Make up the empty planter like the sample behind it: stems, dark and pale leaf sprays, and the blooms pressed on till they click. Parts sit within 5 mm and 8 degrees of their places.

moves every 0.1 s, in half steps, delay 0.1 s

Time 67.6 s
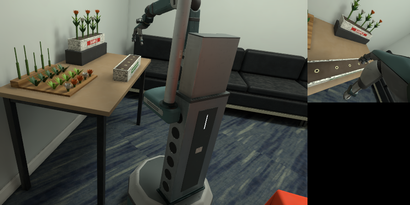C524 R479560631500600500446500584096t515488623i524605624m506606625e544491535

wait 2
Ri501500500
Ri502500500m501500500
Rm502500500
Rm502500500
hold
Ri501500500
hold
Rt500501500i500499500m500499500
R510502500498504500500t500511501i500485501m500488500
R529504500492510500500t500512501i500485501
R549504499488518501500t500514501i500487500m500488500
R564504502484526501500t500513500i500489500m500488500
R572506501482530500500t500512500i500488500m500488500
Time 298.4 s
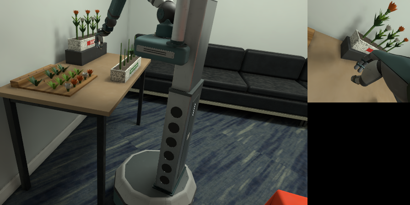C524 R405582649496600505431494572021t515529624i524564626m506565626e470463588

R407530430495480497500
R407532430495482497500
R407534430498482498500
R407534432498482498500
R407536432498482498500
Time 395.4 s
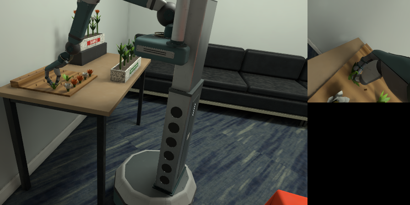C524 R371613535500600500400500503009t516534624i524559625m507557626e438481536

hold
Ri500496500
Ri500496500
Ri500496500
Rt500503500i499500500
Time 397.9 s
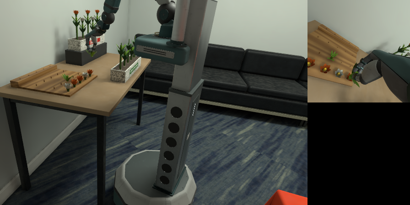C524 R412572588499600500413500549005t516535624i523552625m506557625e471441559

R566460588500524498500
R566460588500526498500
R567460590500526500500
R567460590502524500500
R565460590502524500500t499506498
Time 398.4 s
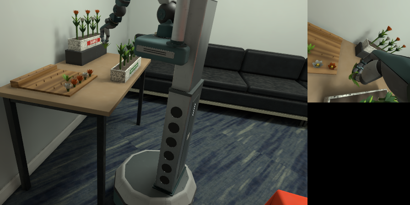C524 R430561612500600500427500569005t516535624i523552625m506557625e488433563

R564460588500524500500
R564460588500524500500
R565460590500524500500
R567462590500522500500
R567466592502522500500
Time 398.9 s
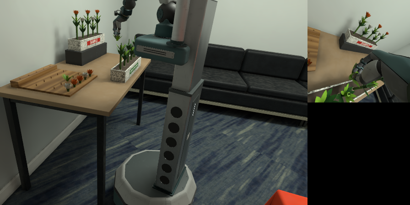C524 R446550635500600500444500583005t515535624i523552625m506557625e498431566

R564472588502522500500
R558480579500518500500
R551488565500514498500
R539494547500510500500
R525500531502508500500t498506498i500499499
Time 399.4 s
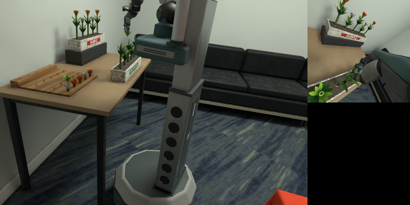C524 R459546653500600500458500591005t515535624i523552625m506557625e502432571

R516502517t498504499i500500499
R510502510
hold
Ri500500501m500496498
hold
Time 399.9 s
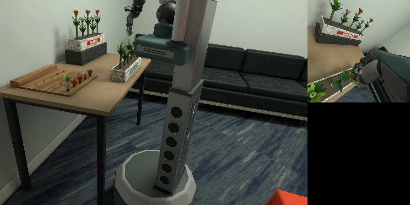C524 R461546656500600500459500591005t514535624i524553625m506557625e502433572

hold
hold
hold
hold
R498508500
R498518500502500502500
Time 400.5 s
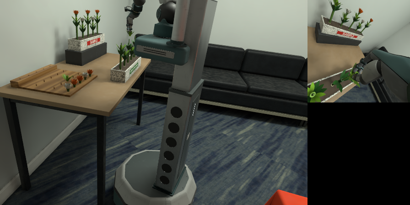C524 R461546656500600500459500591005t514534624i524553625m506557625e502433573

R496520501504500501500
R498518498504498501500
R500516498
R500516500
R500516502
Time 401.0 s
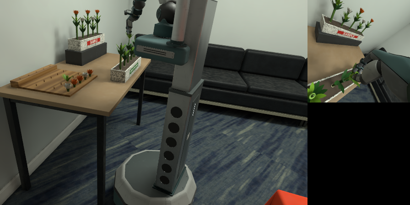C524 R461551656499600503458497591005t514534624i524553625m506557625e501435575

R500514500
hold
hold
R500500500
hold
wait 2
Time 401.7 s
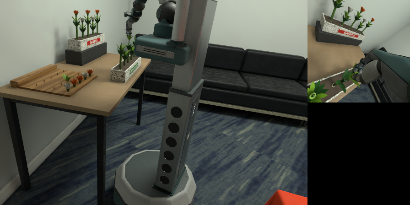C524 R461553656499600503458497591005t514534624i524553625m506557625e500435576

R500524500t500502499m500498499
R500548500t500501500m500499500
R500554500t500498500i500502500m500502500
R500542500t500496500i500505500m500504500
R500524500t500493500i501514501m500508500
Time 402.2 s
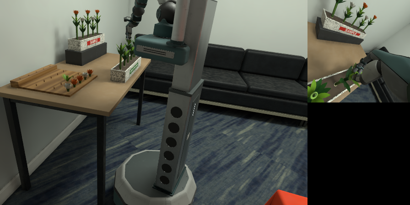C524 R461562656499600503458497591008t514533624i523553625m506559625e498439581

Ri500511500m500506500
Rt500498500i500507500
R502496500t500499500
R502480500i500503500
R500462500
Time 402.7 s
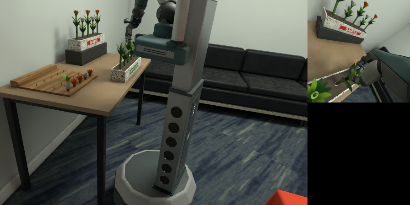C524 R461562656499600503458497591021t515529624i524565625m506565625e498440582

R501458504
R506466509500502500500i500499500
R510480518498504500500
R514492526498506500500
R517508529498506498500
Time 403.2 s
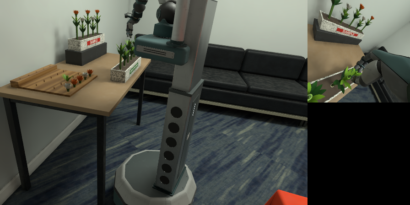C524 R462555658499600502460498592021t515529624i523565625m506565625e500437578

R517518531498506498500
R514526528498506498500
R509528521498504500500
R503530516498502500500
R496530511
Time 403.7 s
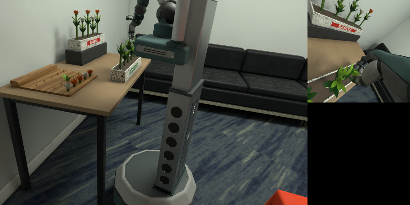C524 R465561665500600500465500594021t515529624i523564625m506565625e500442586

R485520514500498500500
R472510512500496500500
R463502508500494500500
R461502498500492500500
R463498492502492500500
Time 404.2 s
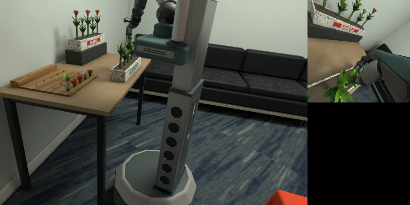C524 R459564668500600499462501592021t515529624i523564625m506565625e497446589

R470498486500494500500
R479500486500496500500
R487500488
hold
R498500498500500500500
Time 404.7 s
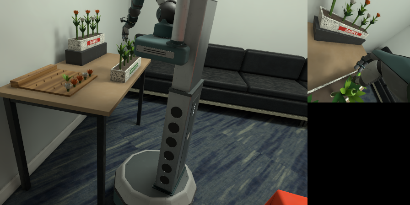C524 R453564665500600500458500591021t515529624i523564625m506565625e494446587

hold
hold
hold
R502478508
R501456516
R492442510
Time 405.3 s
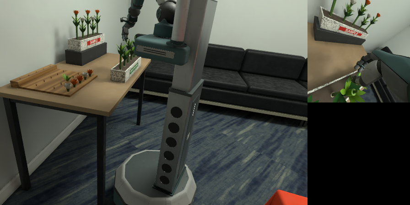C524 R453563665500600500458500591021t515529624i523564625m506565625e494445587

R478442495500496500500
R454454467500490500500
R436474442500484500500
R428498424500480500500
R424518416500478500500
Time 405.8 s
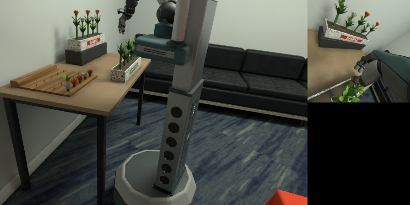C524 R443550659500600500450500587021t515529624i523564625m506565625e493439578

R426532414500478500500
R428538414500480500500
R430542413498480500500
R432546413498480500500
R432550415500478500500
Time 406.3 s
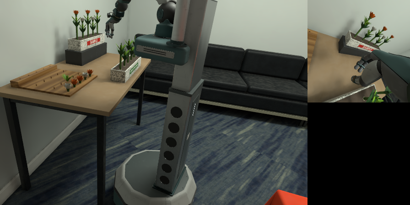C524 R427558639500600500436500577021t515529624i523564625m506565625e486440574

R434550414500478502500
R434550414500478502500
R434552412500478500500
R434552414498478500500
R436552414498480500500
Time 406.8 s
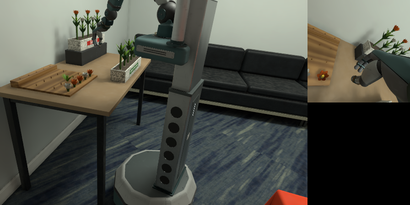C524 R411572617500600500422500562021t515529624i523564625m506565625e473446571

R436554414500480502500
R438556413500478502500
R438554415500478500500
R436554416500480500500
R436556416498480500500
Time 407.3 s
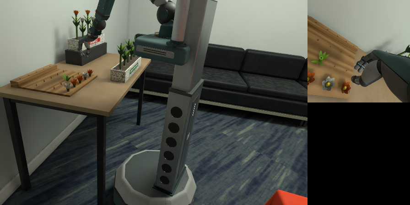C524 R393587593501600500410500544021t515529624i523564625m506565625e456458564

R438556415500480502500
R442558421500482502500
R448558430500484502500
R462548447498490500500
R476534466498494500500
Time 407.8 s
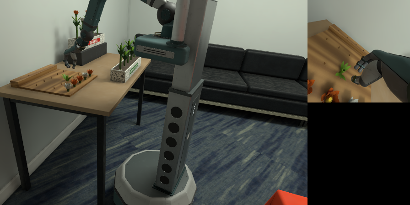C524 R380601575500600500405500530021t515529624i523564625m506565625e446470557

R488518482
R496506493500498502500
hold
hold
hold
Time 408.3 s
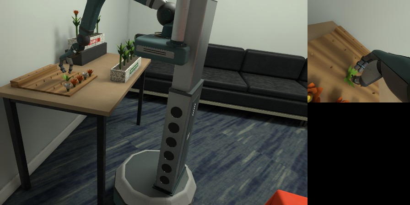C524 R376606570500600500404500527021t515529624i523564625m506565625e443475555

R500514500
R500528500
R500534500
R498530500
R500518500
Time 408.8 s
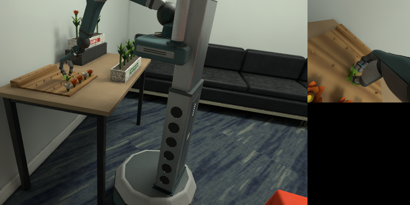C524 R376611570500600500404500527021t515529624i523564625m506565625e442480556

hold
hold
Rt500501501i501499501m500498500
Rt500503500i501497500m500495500
Rt500504500i500496500
Rt500505500i500494500m500495500
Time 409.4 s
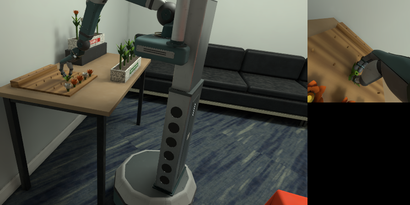C524 R376612570500600500404500527018t515530624i524563626m506563625e441480556

Rt500504500m500495500
Rt500504500i500495500m500495500
Rt500499500i500494500m501500500
Ri500494500
Rt500503499i499499499m500497499
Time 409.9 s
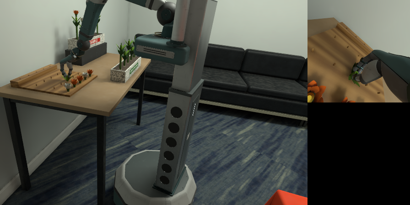C524 R376612570500600500404500527008t515534625i524555626m506558626e441480556

Rt501508498i499499498m499495498
Rt501506499i499500499m500496499
R500484502m500497499
R503460505t500505499i500498500
R515440521500504500500m500496498
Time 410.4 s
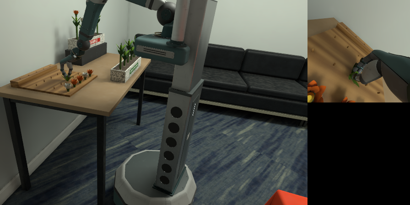C524 R376610571500600500404500528006t516535625i524554625m507558626e443477556

R530430543500510500500
R545432564500514498500t499506498
R553440574500518498500
R556446580500520500500t499507498i499498499m499495498
R559450583500520500500t499508498
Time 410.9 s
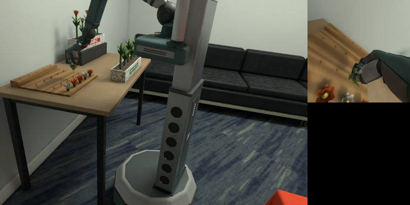C524 R385595582500600500407500537005t515535624i524553625m507558626e451464561

R562454585500520498500
R562458587500520498500
R560460587500520500500
R563462589500522500500t499506498
R565462590500522500500i500499500
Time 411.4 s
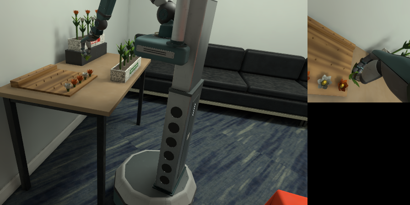C524 R400583604500600500415500553005t515536624i523553625m506558626e463454569

R564464588500522500500
R563464589500520500500t499507497i500499499
R563464589500520498500t499506498
R565464590500520498500
R564466588502520500500
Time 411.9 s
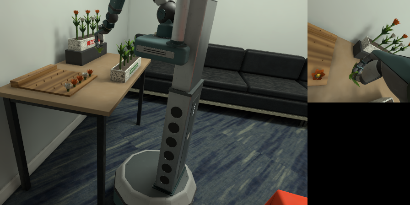C524 R417573628500600499429501570005t515536624i524553624m506558626e477447577

R564466588502520500500
R566464588500522500500t499507498m500494497
R564462588500520500500
R564464588500520500500
R564464588500518500500
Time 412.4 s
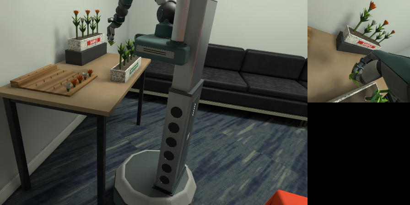C524 R431564649500600500442500581005t515535624i524553624m506557625e485445581

R564462588502518500500
R564460588502518500500
R564460586500518500500
R564462586500516500500
R564464586500516500500
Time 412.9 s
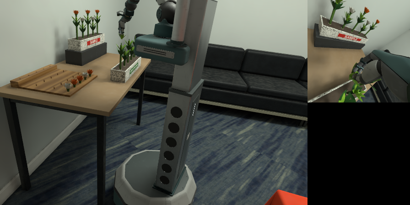C524 R447554671500600500456500590005t515535624i524553624m507557625e493445587

R564468588502516500500
R564470588502514500500
R559478581502512500500
R552488568500512500500
R540494551500508500500
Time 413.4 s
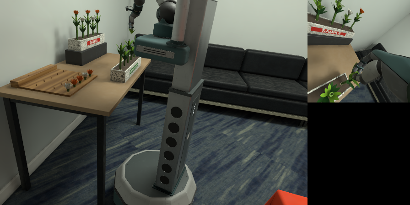C524 R463546694500600500469500595005t515535624i524553624m507557625e499450594

R528498535502506500500
R516502519
R509502512
R506502507
hold
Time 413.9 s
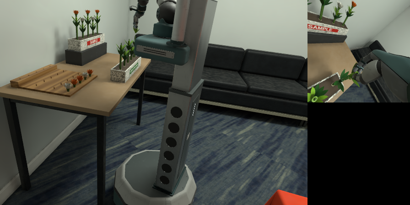C524 R469546703500600500473500596005t515535624i524553624m507557625e501455599

hold
hold
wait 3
R498508498503496497500
R495516497505490495500
R493520497507488492500
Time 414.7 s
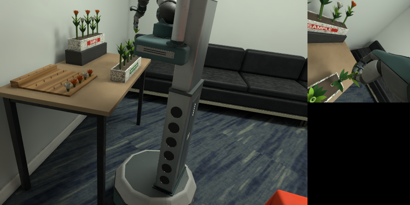C524 R469547703501600501472499596005t515535624i524553624m507557625e501455599

R494516499507490494500
R498516498503494497500t499508498i500500501m499493497
R500516498
R500514500
R500512500
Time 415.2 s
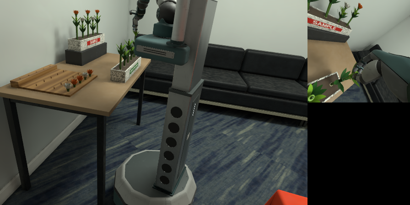C524 R469552702505600505465497594005t515536624i524553625m506557625e501457600

R500508500
hold
hold
hold
hold
R500524500t499504499m500496499
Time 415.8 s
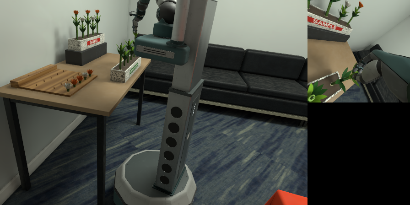C524 R468553702504600505465497594005t515536624i524553626m506557625e500457600

R500548500t500500499m500499500
R500554500t500498500i500502500m500502500
R500544500t500496500i500505500m500504499
R500524500t500492500i501513500m500508499
Rt500494500i500510500
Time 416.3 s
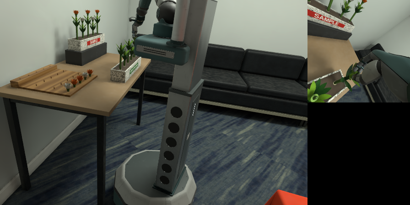C524 R468564702504600505465497594011t515533624i524556625m506561625e500462603

Rt500497500m500503500
R500496498
R500480500i500502500m501500500
R500460500i500502500m501500500
R503456503
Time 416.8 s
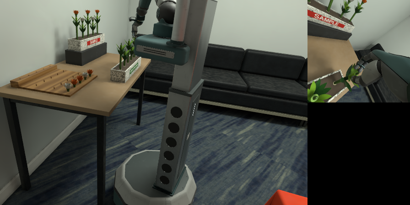C524 R468560702504600505465497594022t515529624i524565625m507565625e500460603

R508464508500502500500i500500501
R512480518498506502500i500499500
R518494525497508503500i500499500
R523510530495512503500
R523520532495512505500
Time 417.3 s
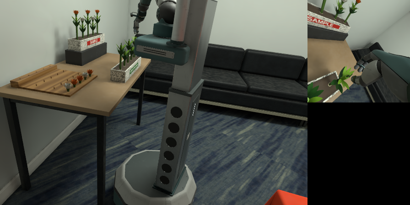C524 R471555706503600503470498595022t515528624i524565625m507565625e501460603

R518528525497512505500
R510530518497508505500
R503530514498504502500
R496530511
R483520514
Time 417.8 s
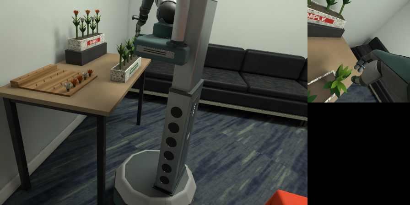C524 R474562712500600500477500597022t515528624i524565625m507565625e502468608

R469506517500498500500
R462500513500496500500
R460500503500494500500
R461500492500494500500
R466500487500494500500
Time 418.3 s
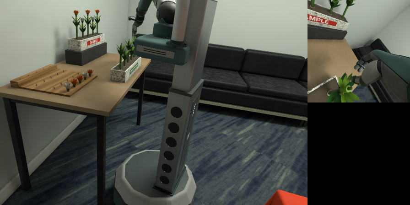C524 R466564714500600499474500596022t515528624i524565625m507565625e499475610

R479498486
R487498488500498500500
hold
hold
hold
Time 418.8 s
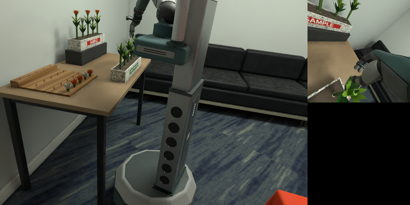C524 R462564712500600500471500596022t515528624i524565625m507565625e497473609

hold
hold
R502478510t500488500i500512500m500512500
R501456516t500480500i500521500m500520500
R495436505
R486434481500498500500
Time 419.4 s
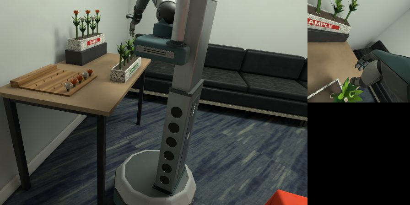C524 R462560713500600499472500596041t515519625i524575626m507576625e497473609

R472444447500494500500
R464464418500490498500
R458486403498488498500
R457502399496488499500
R457514397496488499500
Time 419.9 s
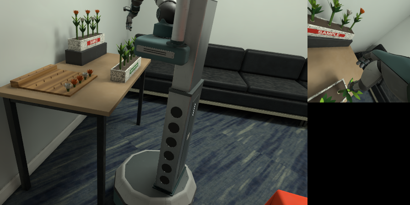C524 R454548696500600499464501593062t515508624i524585625m507585625e495454596

R457520397493488497500
R457526399493486497500
R455528399495486497500
R457530399495484497500
R457530399493484497500
